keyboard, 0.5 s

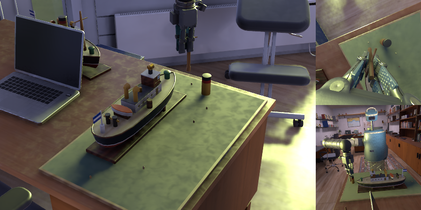R 80 737 1437, 0 100 0, 33 0 -94, 11. Camera 1657, -1 56 83, 100 2 0

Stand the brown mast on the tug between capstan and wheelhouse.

> a48 r47 s47 e26 x10
